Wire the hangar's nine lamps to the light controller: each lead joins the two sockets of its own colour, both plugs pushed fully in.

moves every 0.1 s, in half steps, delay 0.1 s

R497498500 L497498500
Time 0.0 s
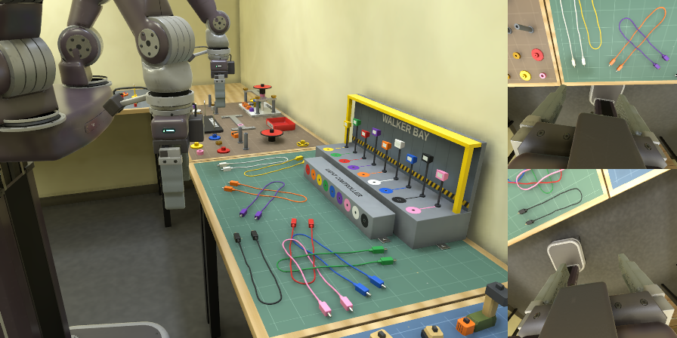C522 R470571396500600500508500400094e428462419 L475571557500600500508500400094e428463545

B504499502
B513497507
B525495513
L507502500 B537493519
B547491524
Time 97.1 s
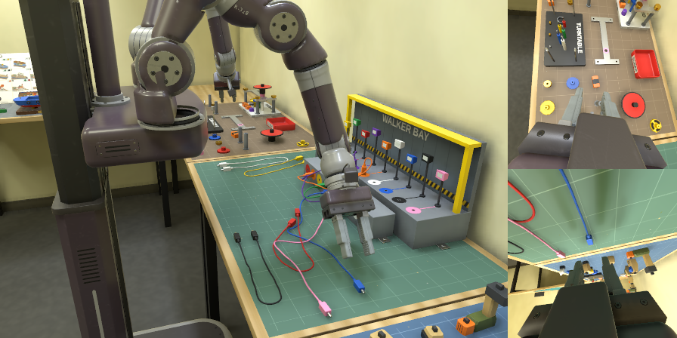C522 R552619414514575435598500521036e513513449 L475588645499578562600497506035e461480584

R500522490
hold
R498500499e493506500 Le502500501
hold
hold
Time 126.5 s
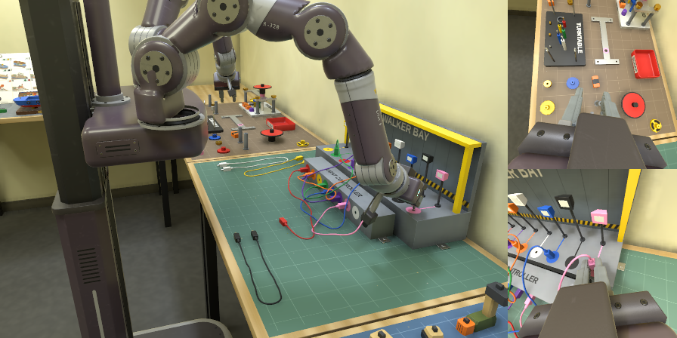C522 R593607460561557556567501426012e529512432 L475588645499578562600497506035e461480584

hold
hold
R498504499
hold
hold
R498510499
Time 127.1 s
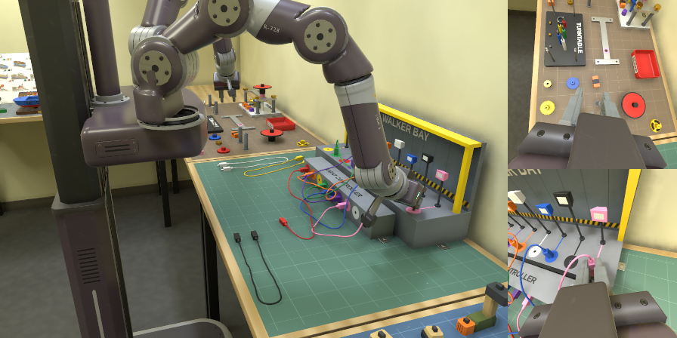C522 R593608460561556556567500426012e529513432 L474588645499578562600497506035e461480584

R498514499
R498522499
R500524500
R500524500
R500522500
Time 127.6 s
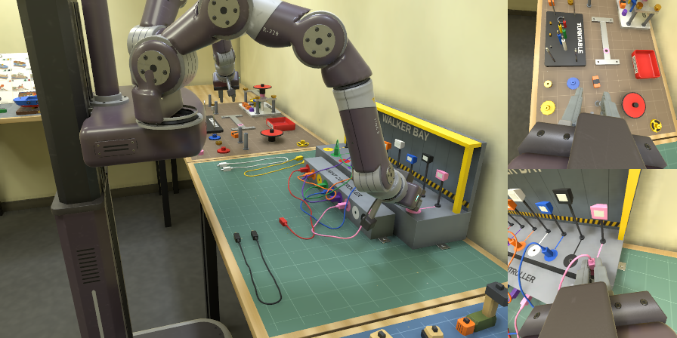C522 R593610460562555557568500426012e529515431 L474588645499578562600496506035e461480584

hold
hold
R498506499 L506482485497506500500
R496500499498500503512 L514468466491516499500
R496498499 L533474435481534496500
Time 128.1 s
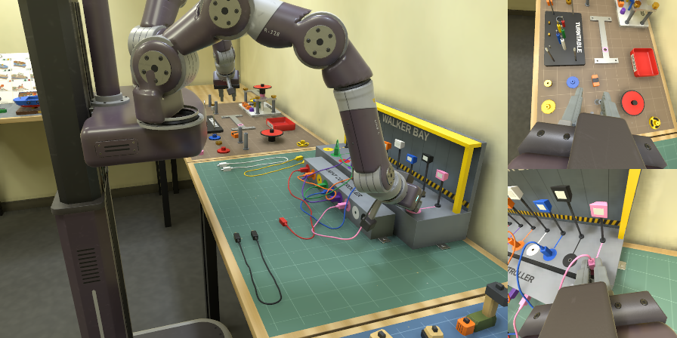C522 R593610460561556556567500426017e529514432 L476585642503580560600496500035e459476581

R495496497499500502500 L549492410471552496500
R483480486 L564510399466558500500
R471466475 L576522399468556504500
R468454465499504502500 L584532405470550508500
R468448455497508505500 L588536410474546513500
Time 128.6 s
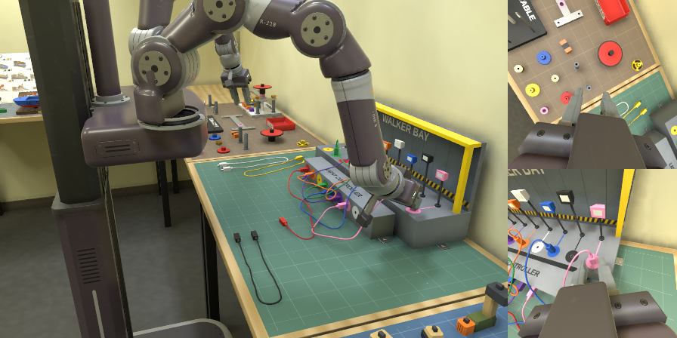C522 R588604455561557555566500425024e526507429 L494588617523593530589492455035e460475572

R470442439494514508500 L593540421477542515500
R469442422492520511512 L597544429481538516500
R468446411489522512500 L595548435485536514500
R467450405489524512500 L594552439491534513500
R469460409490524510500 L593560448495530511500
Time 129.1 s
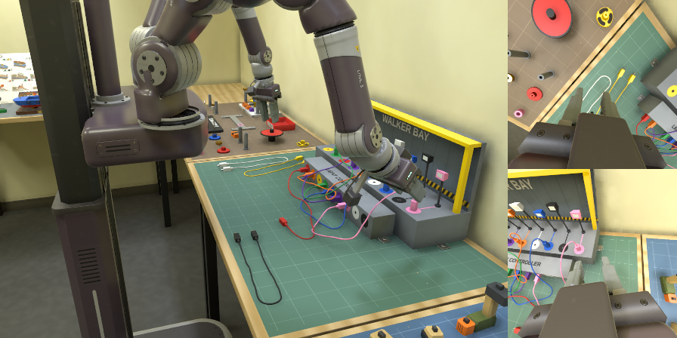C522 R580590434564566539552499415036e516488422 L520601599515599508570496429035e480486571

R470466418490524507500 L591568454499528509500
R475478435491520506500 L579570465500524507500
R479486453494514505500 L562570475499520504500
R487492476 L539564486500514503500
L520550492
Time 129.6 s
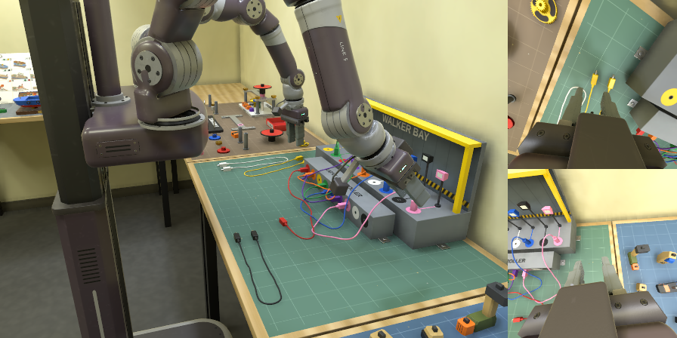C522 R575584419565572525539496408036e509481418 L539619592508600505554500416035e496507568

L507528497
hold
hold
R498498499
hold
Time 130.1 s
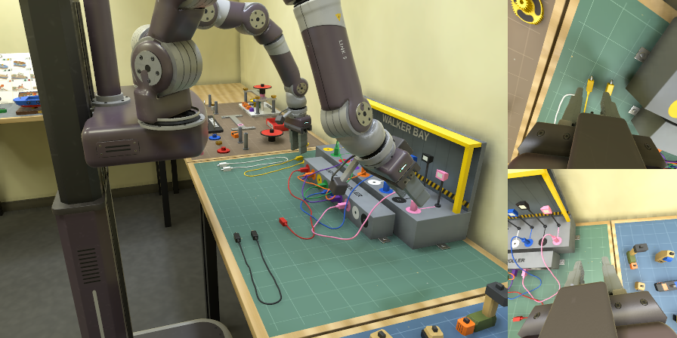C522 R575584419565572525539496408036e509481418 L540622591508599506554500416035e497511568

L498500499
hold
R498496503
hold
hold
hold
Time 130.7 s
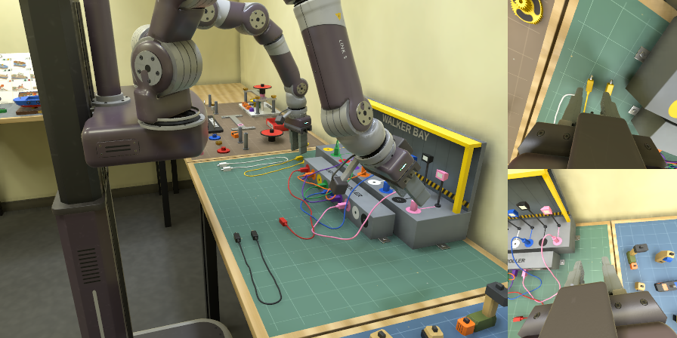C522 R575584419565572525539496408036e509480419 L540623591508599506554500416035e497511568

L497514508500502497490
L497528515501504496500
L496532512500504497500
L498530503
L499522502
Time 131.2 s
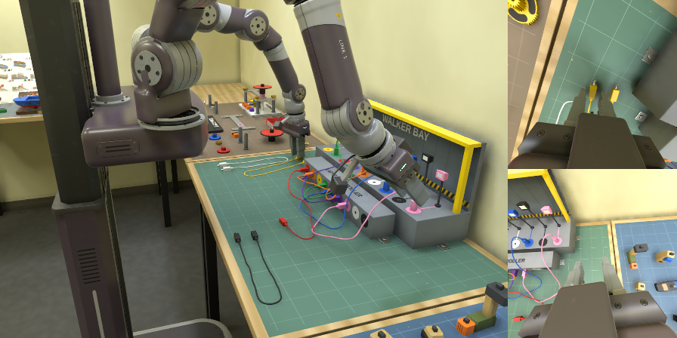C522 R575584419565572525539496408036e509480419 L540629593510599505552499415025e497517570

L498514499501500498500
hold
hold
L499500502
L499500502500500500474
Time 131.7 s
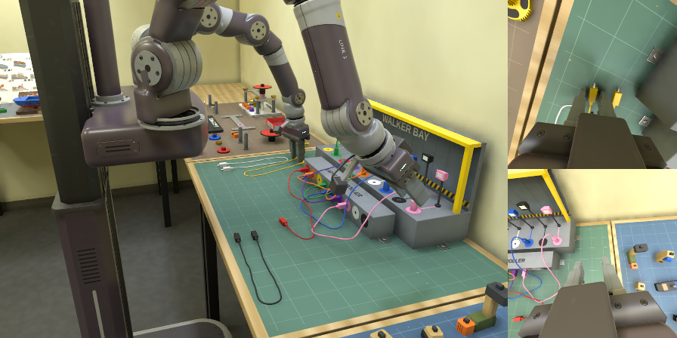C522 R575584419565572525539496408036e509480419 L540631593511599505552499415025e497519570

hold
hold
hold
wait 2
L479488492
L455474480499502502500
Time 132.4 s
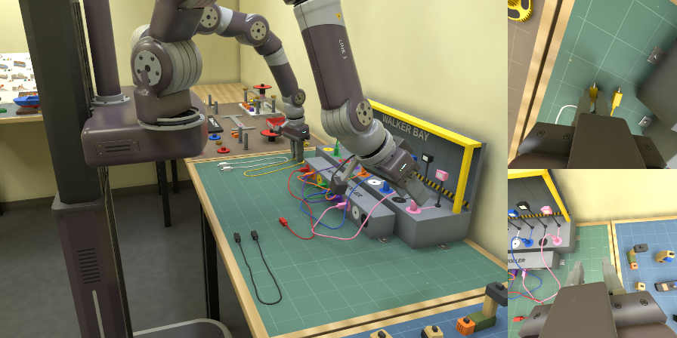C522 R575584419565572525539496408036e509481419 L538631592511599506552499414011e497517570

L431458463501502506500
R496498499 L412448445501504508500
L406444429500506510500
L412446416499506509500
L425450408497506510500
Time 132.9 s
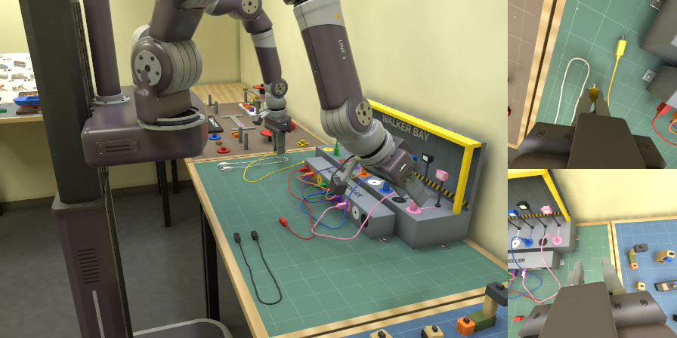C522 R575584419565572525539496408036e509481419 L518618576506600506548503412011e490496561

L434454399497508510500
L447456391496508509500
L462458385495508507500
L481462381493510503500
L504468380492512501500
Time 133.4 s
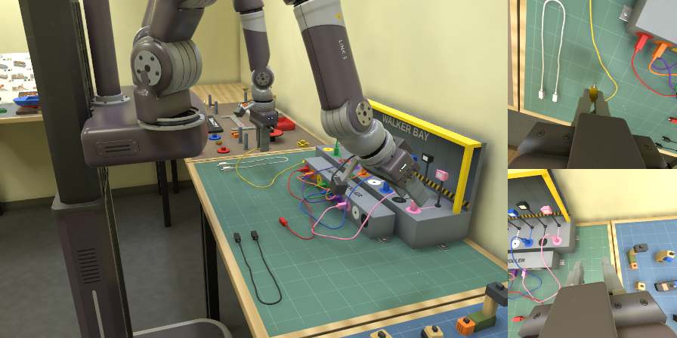C522 R575584419565572525539496408036e509481419 L507606547501600504541503409011e485483541

L534476387491510499500
L560484395492510494500
L587498415494512491500
L604510436498510489500
L603526462503508490500
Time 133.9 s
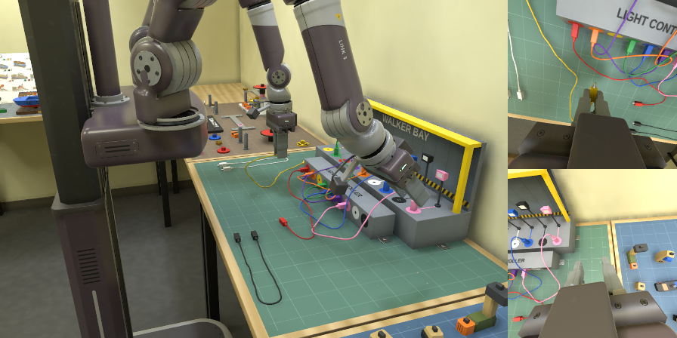C522 R575584419565572525539496408036e509481419 L526604522506600500532498405011e490485526

L592536481504508491500
L565540495
L539540501503504495500
L518540503
L504540501
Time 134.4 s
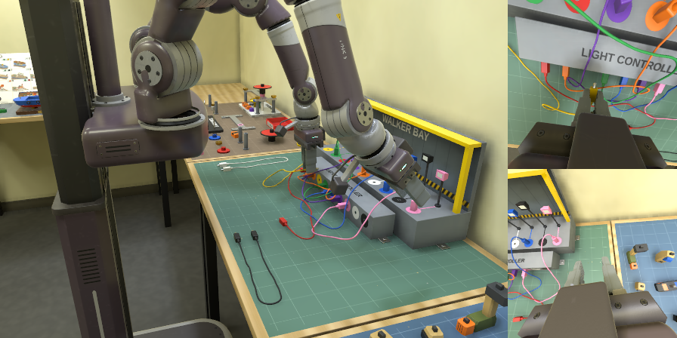C522 R575584419565572525539496408036e509480419 L542615520510599503528500404011e499499524

L499534502498500499500
L497528505
L494522515
L491516523
L493512524
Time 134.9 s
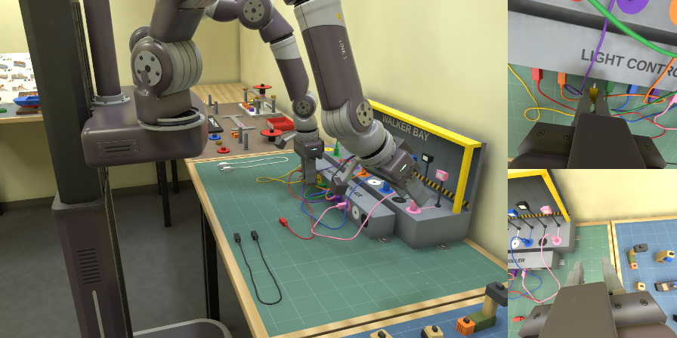C522 R575584419565572525539496408036e509481419 L541622523510599502528499404011e501505526

L492512521
L496508509
L498506499
hold
L498500499
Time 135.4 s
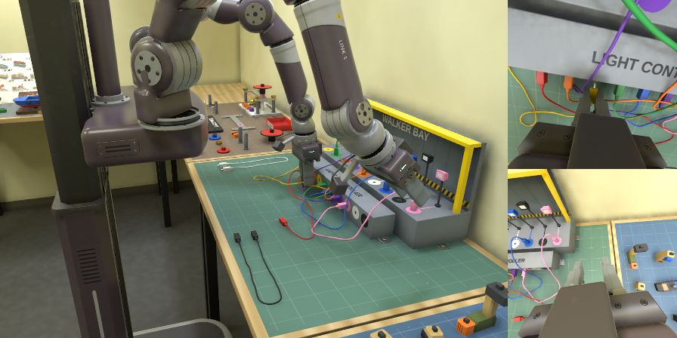C522 R575584419565572525539496408036e509481419 L540625525510599503528500404011e502506527

hold
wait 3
L496496502
hold
hold
hold
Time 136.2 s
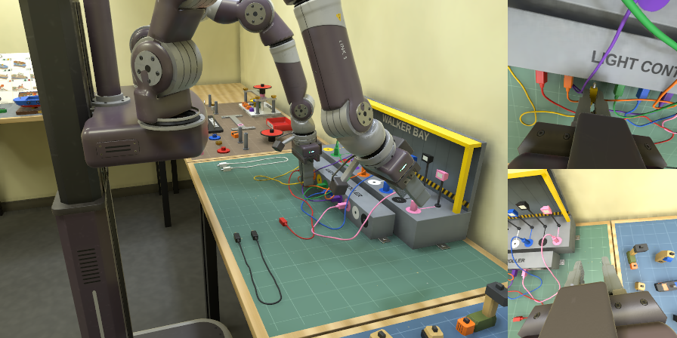C522 R575584419565572525539496408036e509481419 L540625525510599503528500404011e502506527

L502496504
L507494505
L507496505501498498500
L509496504
L512498504500500500500
L515498506
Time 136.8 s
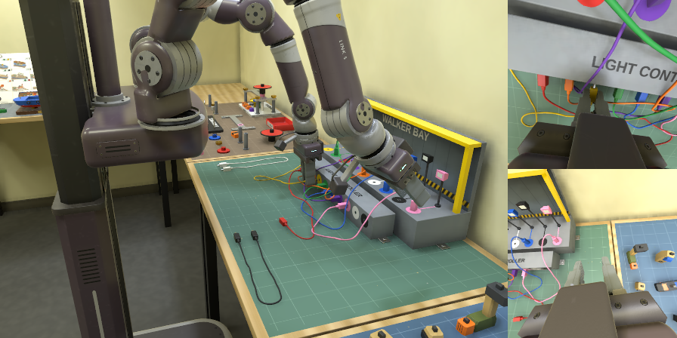C522 R575584419565572525539496408036e509481419 L542624526511599503529500404011e502507527

L521498508
L527498510
L526498508
hold
hold
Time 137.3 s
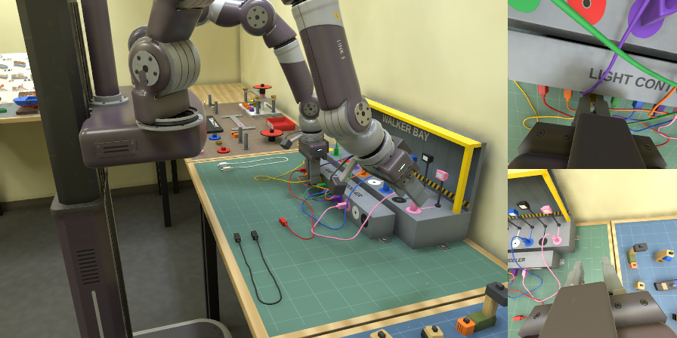C522 R575584419565572525539496408036e509481419 L545624527509600503528500404011e503508528

R496502509501512508500 L507498505
R489504519503524520500 L499496502501500496512
R478512538502538531500 L496496502
R463520552502548538500 L494494501
R449528562502554543500 L496480499
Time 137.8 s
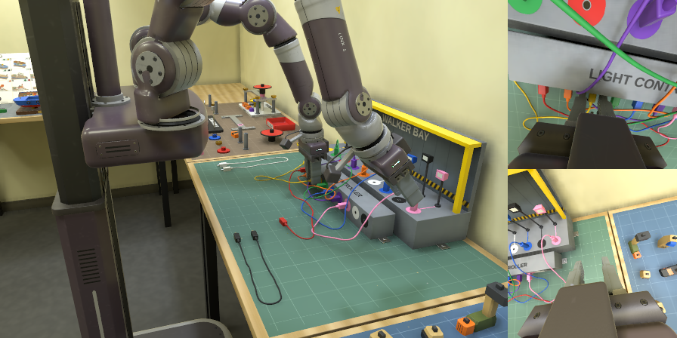C522 R572587424556582513519503402036e509476429 L545624527510599503528500404023e503507528

R442530564502554543500 L494460498
R441530563503550541500 L488436499500498503500
R442530562503548541500 L481414499501498506500
R443532560508546537500 L463400501505496511500
R443532560513544534500 L443396508506492516500
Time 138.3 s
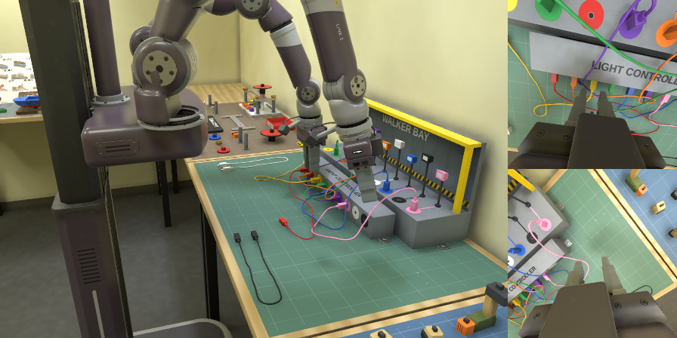C522 R557595441521598495469502405036e516475445 L542608526508600504529501404023e496491527

R441530559519542533500 L422404523505488521500
R443528560527540531500 L406416539503484520512
R443528563534540531500 L402432556503480517500
R443528563539540532500 L403446568501476516500
R444528561541540532500 L407460579501474513500
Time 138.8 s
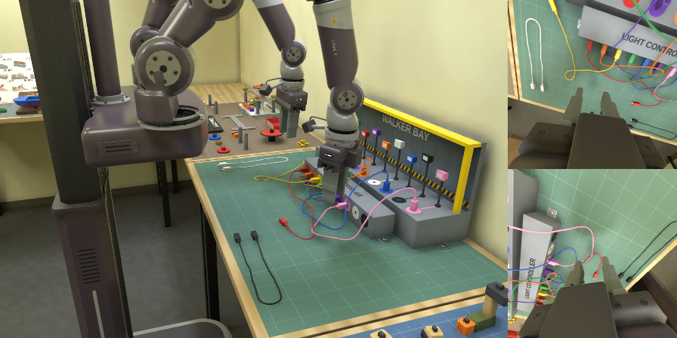C522 R541603456491599514434504425036e523482447 L520586535493600507542509410035e481472534

R444528561545540534500 L409470587499472509500
R444530558546538535500 L411478594498468506500
R445532554545534534500 L418486599499466504500
R443540550533526526500 L424492601500464503500
R446548542520516514500 L427496603502462501500
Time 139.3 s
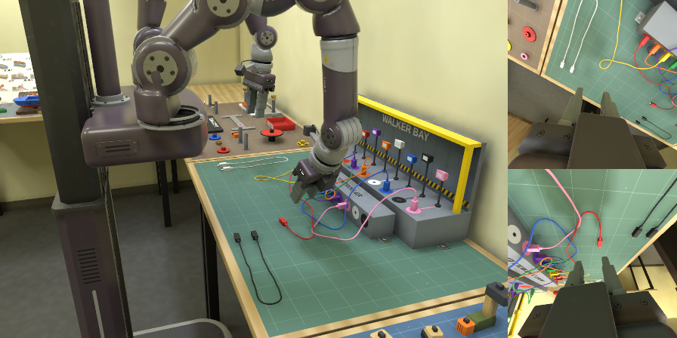C522 R526612473473579555411501454036e530499441 L497580560487599501565509425035e467464548

R458550529508506506500 L431502608503460500500
R474542516 L435506609501460498500
R488524506501500498500 L440514609502458497500
L443520609504456498500
R498500496 L450528599504458498500
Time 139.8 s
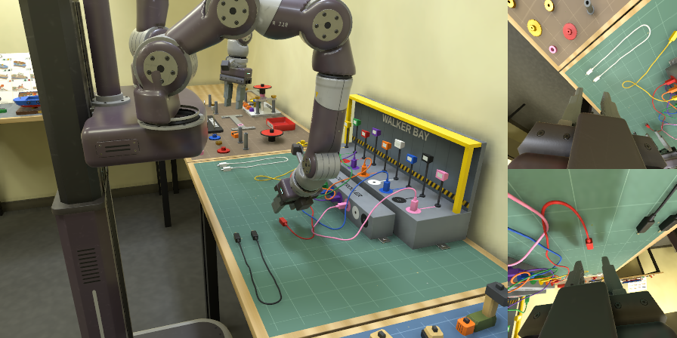C522 R518622479472574561409500459036e532509443 L480582588490599496589507454035e459467565

L459534586502460497500
L471538562502466497500
L482536536503476500500
L491522516503488500500
R500500497
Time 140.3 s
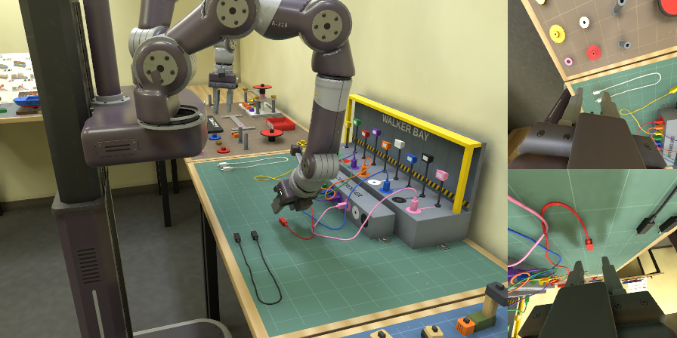C522 R518622479472574561409500459036e532509443 L471591605494600495598505482035e457474577

L498500499
hold
hold
L498498499
hold
L500498497
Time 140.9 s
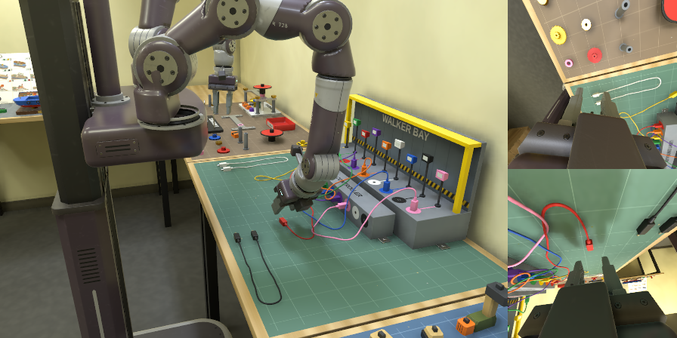C522 R518622478472574561409500458036e532509443 L471591606494600495598505482035e457474577

hold
hold
hold
R502514494500506500490
R504528491498512499500
R503534492
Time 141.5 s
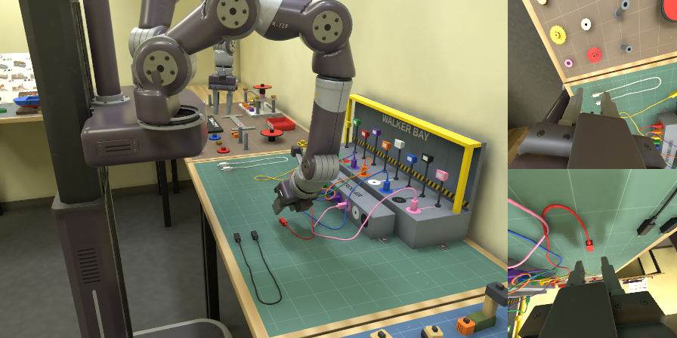C522 R518624478474574561408500461026e532512442 L471591606494600495598505482035e457474577

R501530496
R498524499
R498514499
R497506500
hold
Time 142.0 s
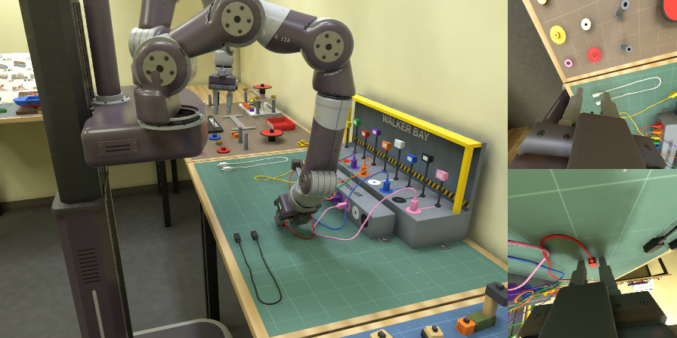C522 R519631477476575562407500463026e533518441 L471591605494600495598505482035e457474577

hold
R498498499500502500474
hold
R498498499500500500500
hold
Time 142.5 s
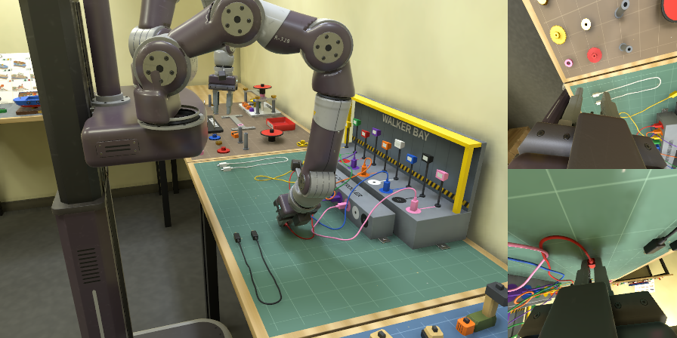C522 R519631477476575562407500464012e533518441 L471591605494600495598505482035e457474577

hold
hold
R501478498498498496500
R506452502494496488500
R517428510488492479500
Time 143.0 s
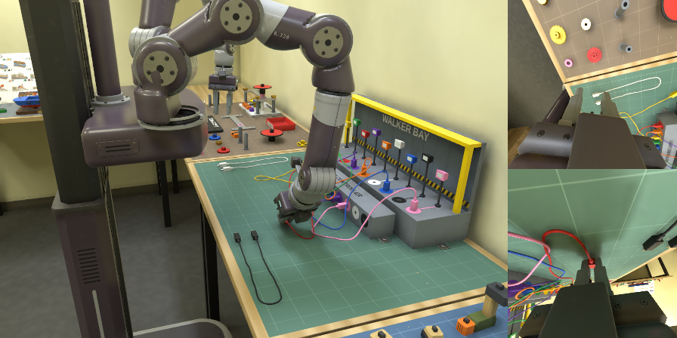C522 R519626477478577560407503462012e531512443 L472591605494600495598505482035e457474577

R531414519485488470500
R544408531479484463500
R558408543474482457500 L498498499
R568414556470478452500
R571424565467476450500
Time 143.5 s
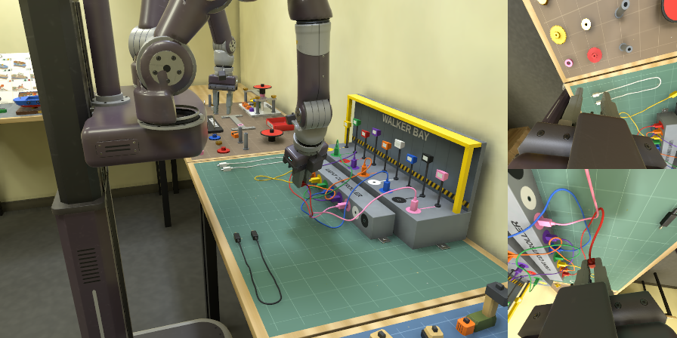C522 R533602487502592539420525445012e515482459 L471591605494600495598505482035e457474577

R576434573464474450500
R575442580461472451500
R574454589458472448500
R571466597457470447500
R566482603454470450500
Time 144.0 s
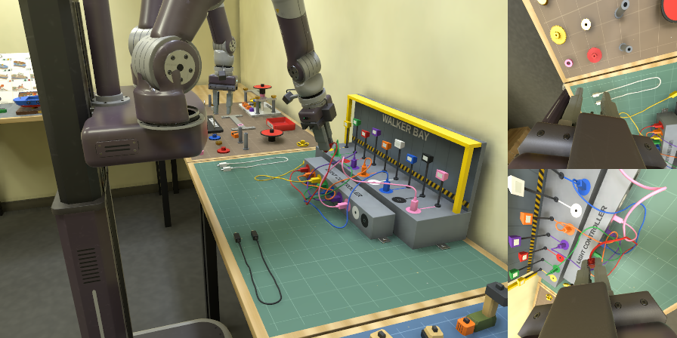C522 R552589510540591510453529417012e503476482 L471591606494600495598505482035e457474577

R560500606455472453500
R552522600458474458500
R544538590462476463500
R535550571469482471500
R529554552479486478500
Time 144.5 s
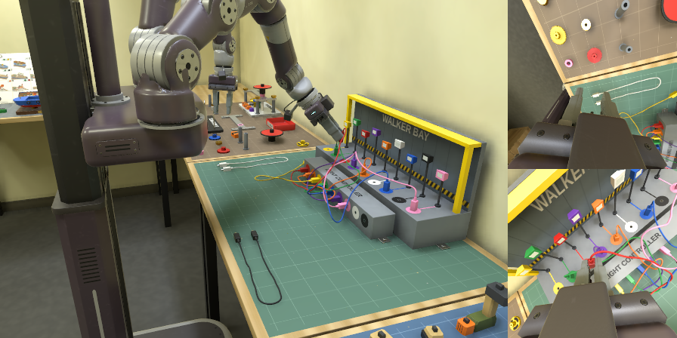C522 R565596536569572490480506402012e500500505 L471591606494600495598505482035e457474577

R522548535488492486500
R515540520493496493500
R509522509
hold
R501502496
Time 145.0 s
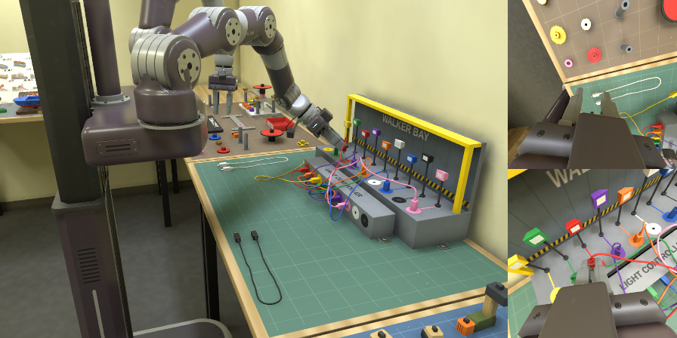C522 R569604542574567488484501401012e500513510 L471591606494600495598505482035e457474577

hold
hold
hold
hold
R499498494
hold
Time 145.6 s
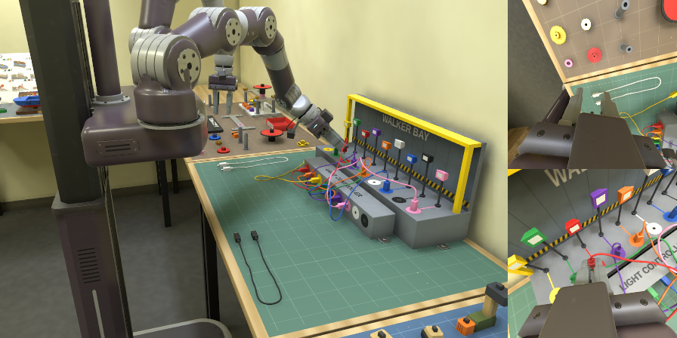C522 R569604541574567488484501401012e501513509 L471591606494600495598505482035e457474577

hold
hold
R499500492497498500500
R499504484496498499500
R498508486496500499500
R497510493
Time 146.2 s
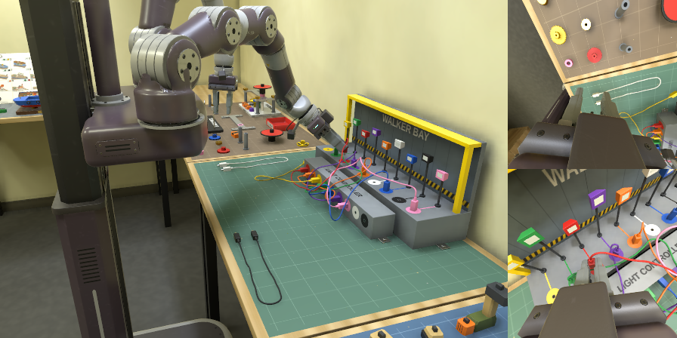C522 R569605540574566488485499401012e501513509 L471591606494600495598505482035e457474577

R500514497
R500518497
R500518497
R500518497
R498520496
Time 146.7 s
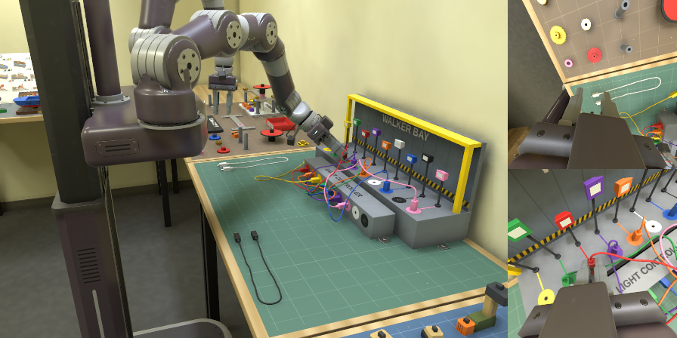C522 R569609539574566487484498401012e501518510 L471591606494600495598505482035e457474577

R498530496
R499526494
hold
hold
hold
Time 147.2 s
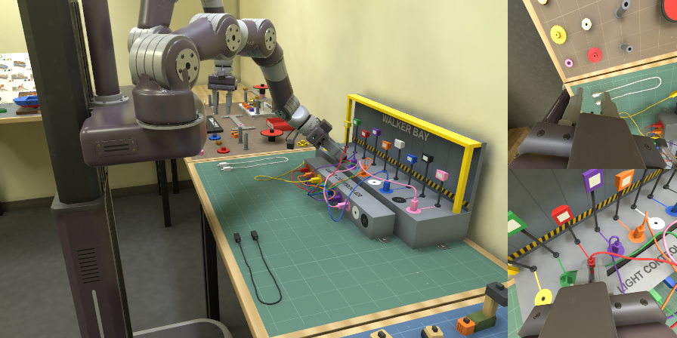C522 R569611540575565487484499401012e501520510 L471591605494600495598505482035e457474577

R498508496
R498500499499500504512
R498498499
hold
R497496498502500501500
R494494498
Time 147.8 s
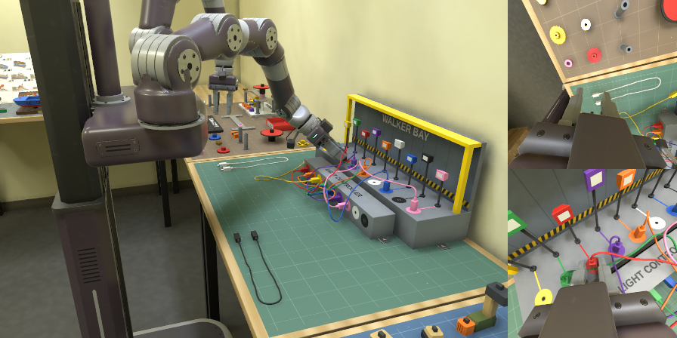C522 R569611540574566487484498401024e501519510 L471591606494600495598505482035e457474577

R483480500
R470466504503502502500
R467456509518510505500
R469452512534520507500
R473456518547530514500
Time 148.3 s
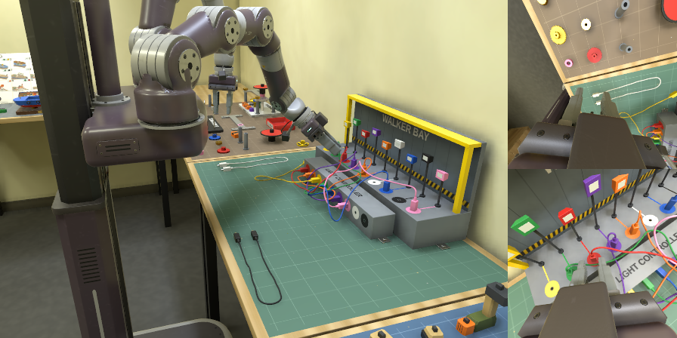C522 R563604542572569490479507402024e498508510 L471591606494600495598505482035e457474577

R475462524554536516500
R479468529556540518500
R480474532555540519512
R480480535552540520500
R483484537552540520500
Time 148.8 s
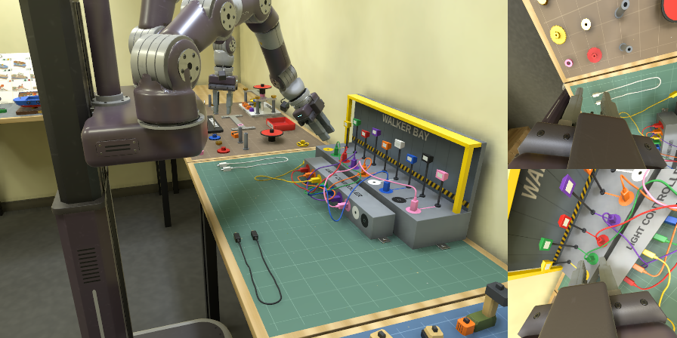C522 R557596550559581504445544429036e497498506 L471591606494600495598505482035e457474577

R484488540553540523500
R484488540553540523500
R484492540550542523500
R483496542550542523500
R483500544550542523500
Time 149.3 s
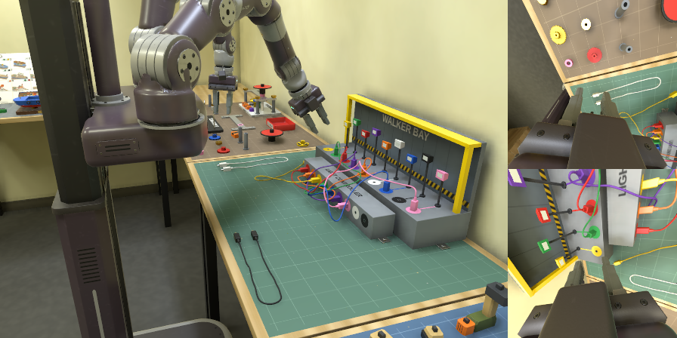C522 R553593561547585523416551481036e498496505 L471591605494600495598505482035e457474577

R484504547549542525500
R482510546549542525500
R484514547547542524500
R484520547544542524500
R484530543544542524500
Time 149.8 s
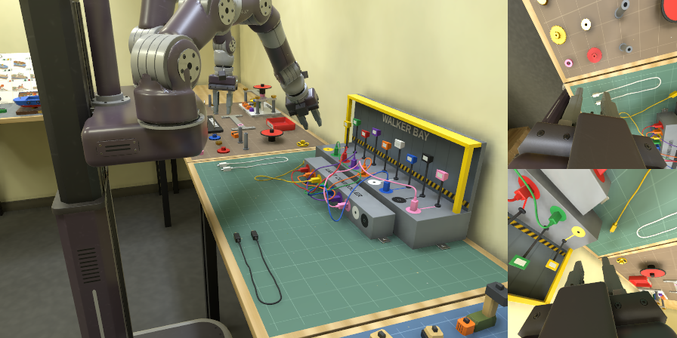C522 R549596575542581542411527536036e497505506 L471591606494600495598505482035e457474577

R486536534537536521500
R490538525528528515500
R492540514517516510500
R495536507509506504500
R499522502504502501500e495540494 Le502502504
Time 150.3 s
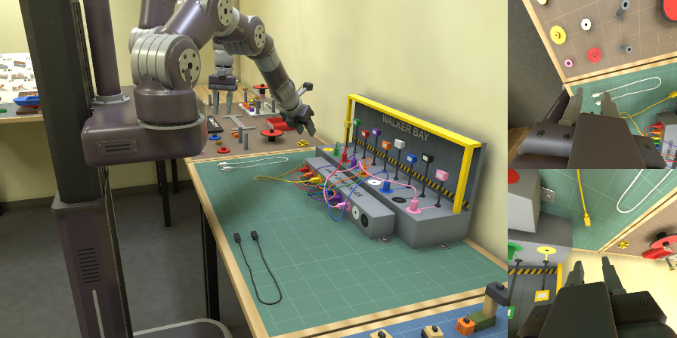C522 R546607582542575551422501563036e494522505 L471591606494600495598505482035e457474577

hold
R498498496
hold
hold
hold
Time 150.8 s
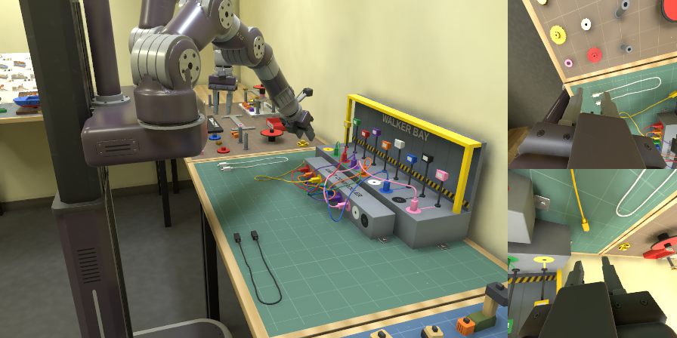C522 R546609583542574552422500563036e493524504 L471591606494600495598505482035e457474577

hold
R500506493497500500486
R501512488496500499500
R500510490
R501504496
R500510497
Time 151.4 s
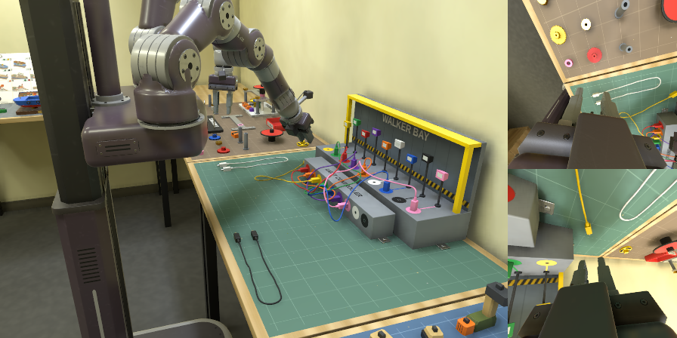C522 R546611581542575550422502563022e494525504 L471591606494600495598505482035e457474577

R498520499
R498526499
R498526499500500500500
R498528496
R498526496
